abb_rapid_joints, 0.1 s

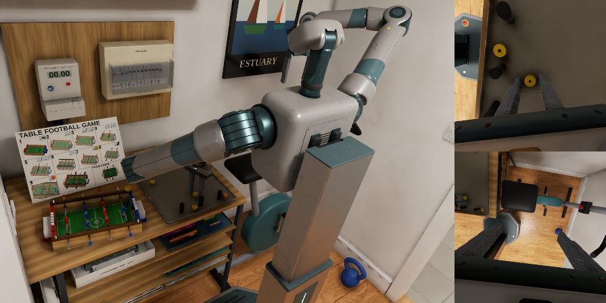R joints -15 130 22 117 127 -75 35, 461 -388 1376, 0 0 -100, 0 -100 0, 128. L joints 47 29 -84 107 50 -86 10, 458 97 867, 0 0 -100, 92 39 -1, 39. Torso joints 917. Base. Camera -569 806 1903, 65 -54 -53, -57 -81 14
T_ROB_R: MoveAbsJ [-14.7,130.5,21.8,117.0,126.6,-75.4,35.3], vmax, fine, tool0;
T_ROB_R: g_MoveTo 128.0;
T_ROB_L: MoveAbsJ [47.4,29.2,-84.4,107.3,50.2,-85.8,10.4], vmax, fine, tool0;
T_ROB_L: g_MoveTo 39.5;
Set_torso [916.8];
Set_base [0.0,0.0,0.0];

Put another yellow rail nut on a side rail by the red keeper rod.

T_ROB_L: MoveAbsJ [46.9,29.1,-84.6,106.6,49.6,-85.1,10.1], vmax, fine, tool0;
Set_base [0.0,0.1,0.0];
